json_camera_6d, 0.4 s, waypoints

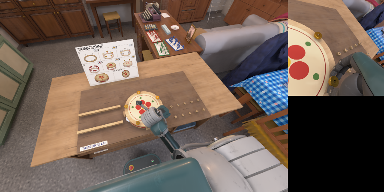R 96 127 684, 0 54 84, 71 -59 38, 20, tips 16 29 124, 24 64 125, 6 64 125, -10 43 56, -22 42 51. Base. Camera 723, 0 -54 -84
{"arm": {"position": [0.096, 0.127, 0.684], "rotation": [-0.700, -0.601, 0.386, 0.714, -0.591, 0.375], "gripper": 0.020, "thumb": [0.016, 0.029, 0.124], "index": [0.024, 0.064, 0.125], "middle": [0.006, 0.064, 0.125], "ring": [-0.010, 0.043, 0.056], "little": [-0.022, 0.042, 0.051]}, "base": [0.000, 0.000, 0.000]}

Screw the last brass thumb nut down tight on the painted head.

{"arm": {"position": [0.096, 0.127, 0.682], "rotation": [-0.972, -0.195, 0.129, 0.234, -0.819, 0.523], "gripper": 0.028, "thumb": [0.015, 0.024, 0.124], "index": [0.023, 0.067, 0.125], "middle": [0.006, 0.068, 0.125], "ring": [-0.011, 0.043, 0.056], "little": [-0.022, 0.042, 0.051]}, "base": [0.000, 0.000, 0.000]}
